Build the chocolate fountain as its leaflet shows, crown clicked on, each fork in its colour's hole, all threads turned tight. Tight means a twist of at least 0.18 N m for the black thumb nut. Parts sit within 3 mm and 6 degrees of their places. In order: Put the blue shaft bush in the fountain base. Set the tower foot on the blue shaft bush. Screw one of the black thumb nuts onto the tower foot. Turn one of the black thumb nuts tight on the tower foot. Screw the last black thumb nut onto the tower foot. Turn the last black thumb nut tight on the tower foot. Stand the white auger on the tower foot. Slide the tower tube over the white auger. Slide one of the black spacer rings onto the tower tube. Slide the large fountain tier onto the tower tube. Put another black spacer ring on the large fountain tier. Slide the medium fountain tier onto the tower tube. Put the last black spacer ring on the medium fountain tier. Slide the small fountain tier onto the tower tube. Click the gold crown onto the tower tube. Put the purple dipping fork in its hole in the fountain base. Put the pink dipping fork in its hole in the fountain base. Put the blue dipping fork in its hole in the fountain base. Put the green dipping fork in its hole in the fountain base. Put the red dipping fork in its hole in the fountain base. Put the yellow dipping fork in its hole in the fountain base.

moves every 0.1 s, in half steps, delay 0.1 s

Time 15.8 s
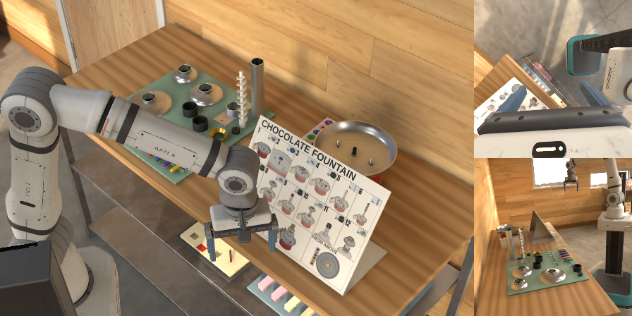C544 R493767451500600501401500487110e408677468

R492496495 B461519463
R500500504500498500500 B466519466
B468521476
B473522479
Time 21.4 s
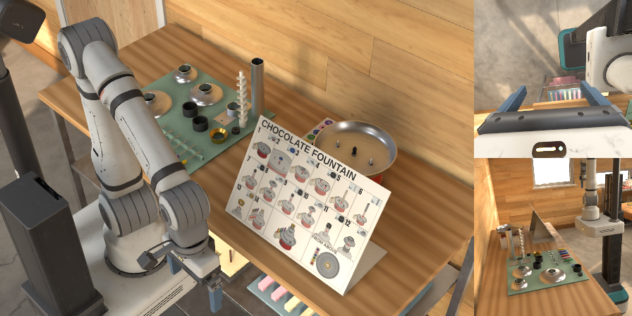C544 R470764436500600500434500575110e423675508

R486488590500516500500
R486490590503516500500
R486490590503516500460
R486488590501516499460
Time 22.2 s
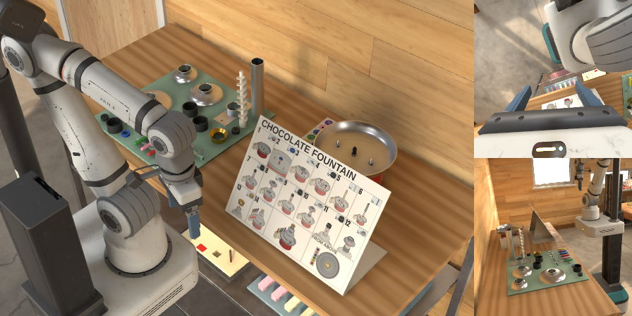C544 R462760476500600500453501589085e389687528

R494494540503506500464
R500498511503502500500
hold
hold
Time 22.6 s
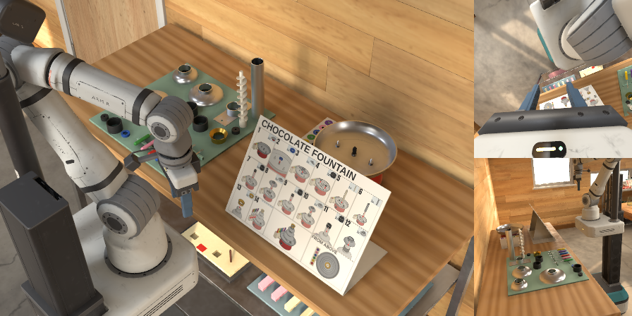C544 R461759483500600500458500591049e377692523

hold
hold
hold
hold
hold
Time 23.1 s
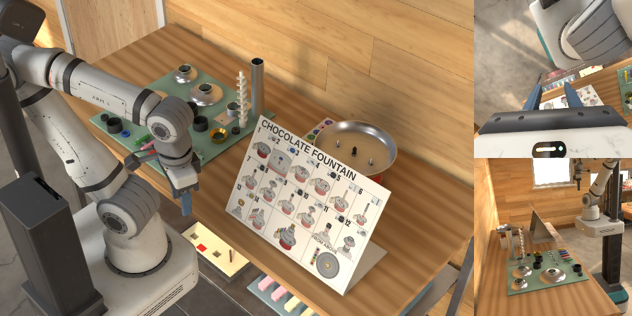C544 R461759483500600500458500591045e377692523

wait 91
R508500497
R518500490
R537500480
R554498472
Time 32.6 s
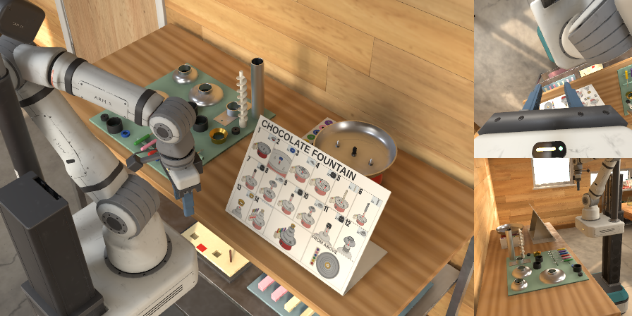C544 R463759482500600500458500591045e379690522

R567500465
R575500462
R576500463
R575502471
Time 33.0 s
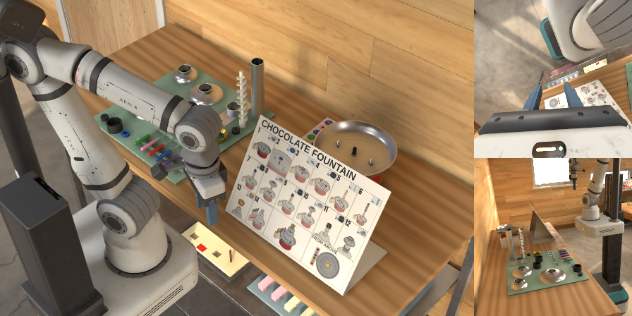C544 R477759476500600501458499591045e395681515

R569510496
R562520526
R549530564499502499500
R538538595500504497500
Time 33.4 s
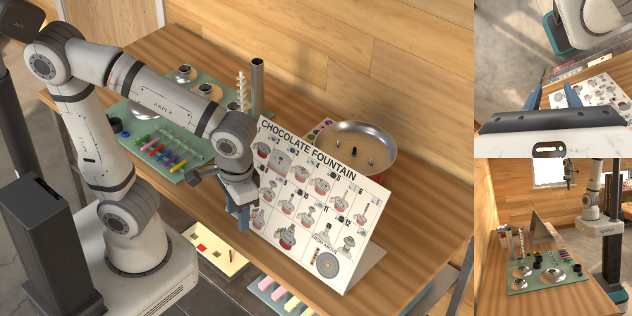C544 R492761475499600500458499591045e409676506

R525542613500508497500
R512542620501512499500
R500544622501516499500
R488544622501518499500
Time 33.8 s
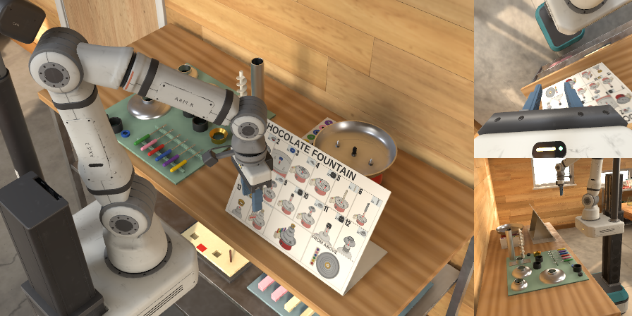C544 R498770497500600499463501593045e412676499

R476542620503520500500
R466542619503520500500
R456544614503520500500
R445544612503520500500
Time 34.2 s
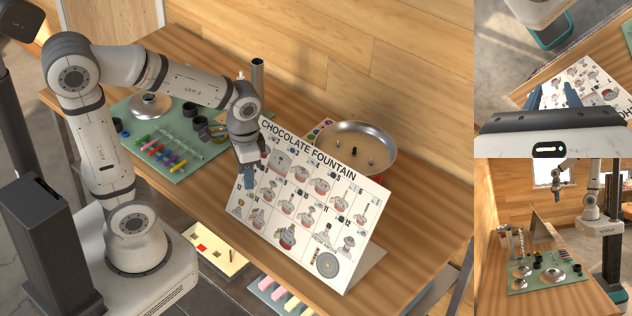C544 R493779523500600498477502597045e418675494

R436542606503520500500
R429542602504520501500
R423542599504520501500
R422542597503520500500
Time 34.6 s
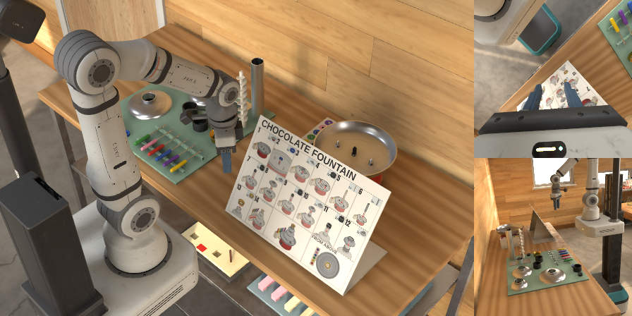C544 R480789546501600499492501600045e426674496

R421542596503520500500
R419542595504520501500
R418542593503520503500
R418542593501520501500
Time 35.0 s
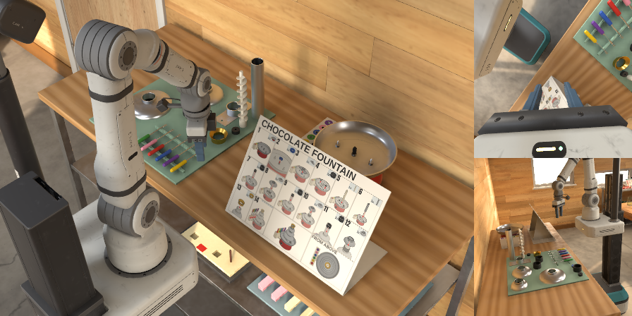C544 R463798567501600499507501600045e433675507

R418542593501520501500
R418542593503520503500
R418540593503520503500
R416540592501520501500
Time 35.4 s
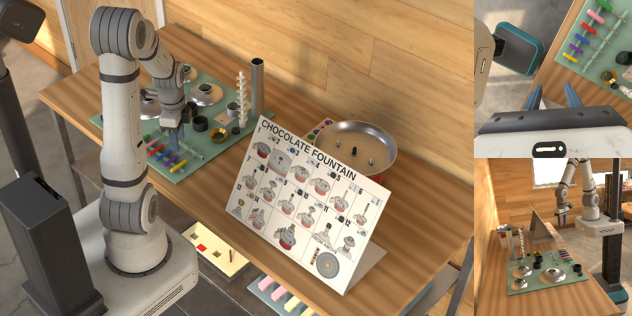C544 R446807587501600499522501598045e434678527

R418542593501520501500
R419542592501518501500
R419542592501516501500
R419542592501512501500
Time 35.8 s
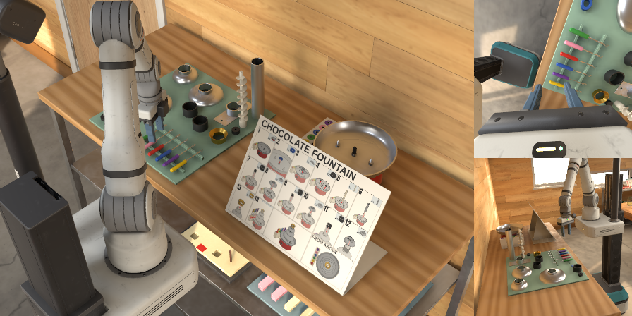C544 R428817607501600499535501594045e428687547

R421544593501508501500
R422546592
R425550589
R432552582
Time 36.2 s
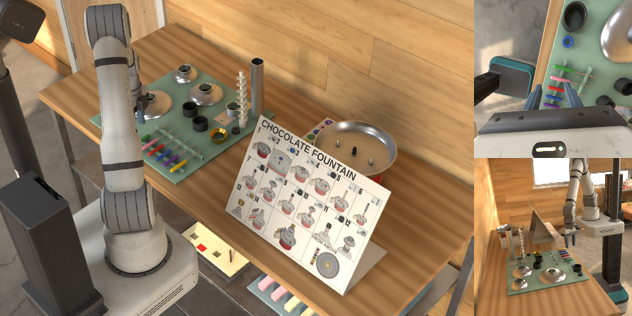C544 R410827627501600499541501591045e419700565

R446550568
R460544551
R476530530
R490516513
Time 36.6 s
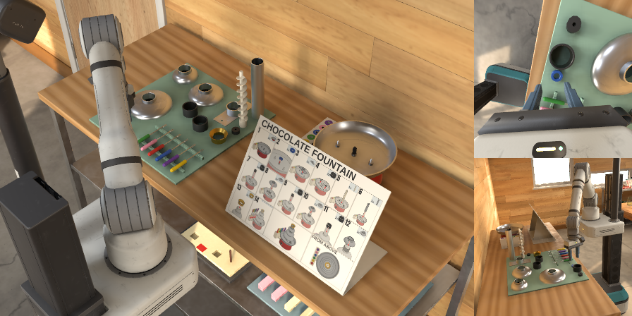C544 R398838641501600499541501591045e412714577

R497506503
hold
R500500500
hold
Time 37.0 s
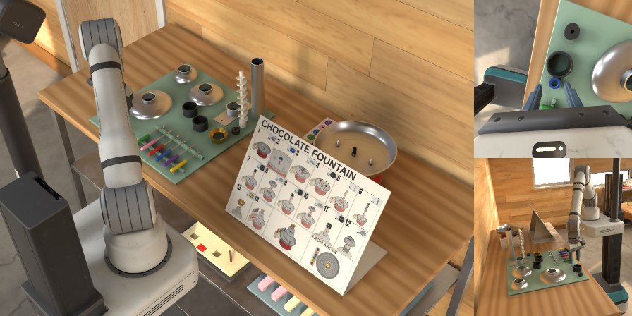C544 R397840643500600499541501591045e411716578

hold
R501502501
R503508500
R504518501503502500500
R504524501
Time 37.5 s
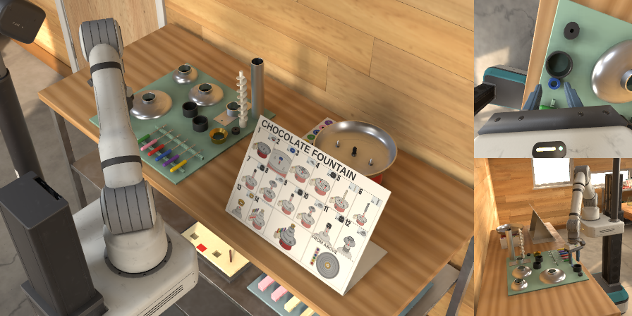C544 R397842643500600500541500591045e411717579

R504526501
R501524501
R501518501
R500510500
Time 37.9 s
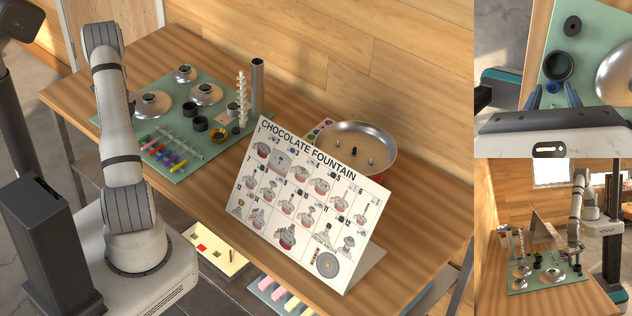C544 R398847643500600501542499591045e411720581

hold
hold
R500498500500500500480
hold
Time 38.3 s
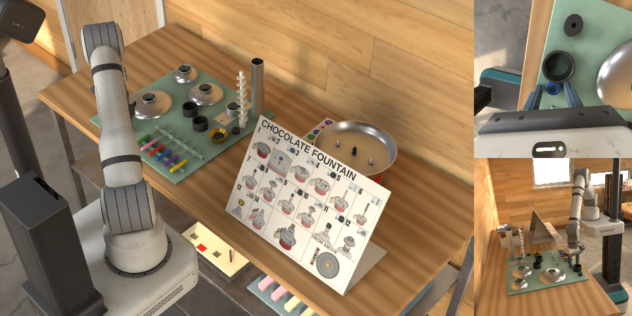C544 R398848643500600501542499591045e411721581

R500500500
hold
hold
hold
R500492500500500500497
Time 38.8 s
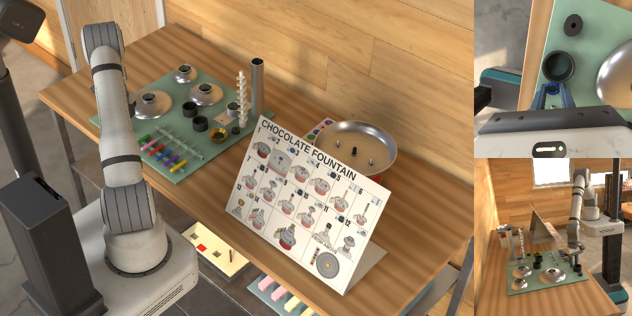C544 R398848643500600501542499591027e411721581

R501484499
R510470496
R521458493
R545452486
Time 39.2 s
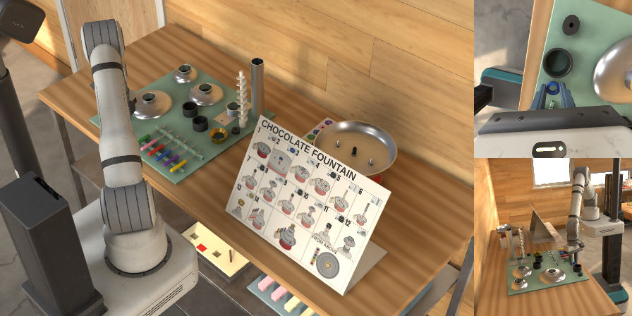C544 R399843643500600501542499591027e412718580

R571452478
R595458471
R612468465
R619474461
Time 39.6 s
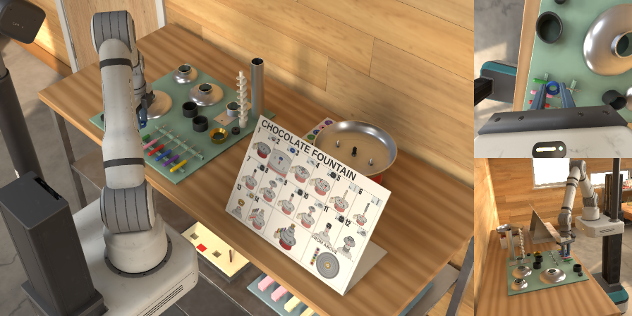C544 R416833638500600501542499591026e420709574

R619476461
R620478462
R620480462499498499500
R622482461
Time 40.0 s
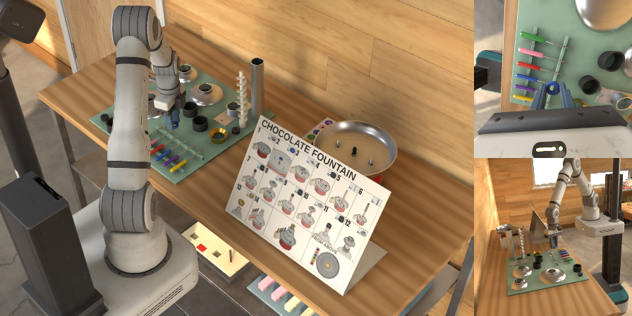C544 R443828630499600501542499591026e434702567

R622480461
R622480461
R620480462
R620482462
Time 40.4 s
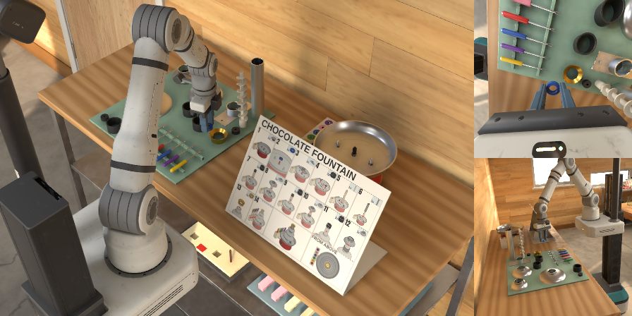C544 R469824621499600501541500591026e448698561

R620482462
R620482462
R620480462
R620482459
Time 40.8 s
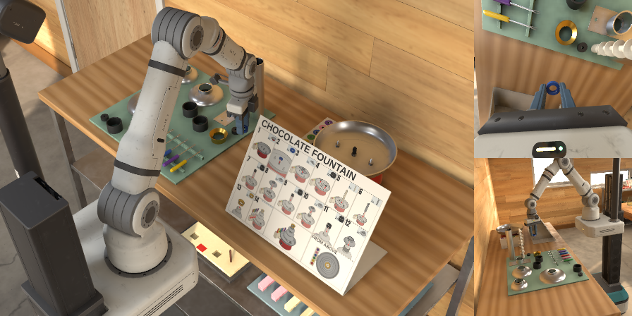C544 R496820613499600501541500591026e460698555

R620482459
R620482462
R620484462
R620486462499498499500
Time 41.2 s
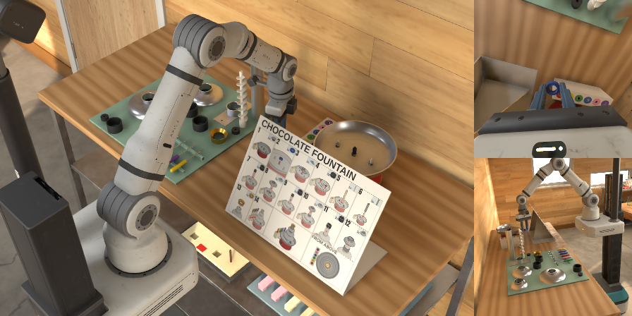C544 R522816605499600501541500591026e472700550

R620488462
R622492461
R619496461
R613502464
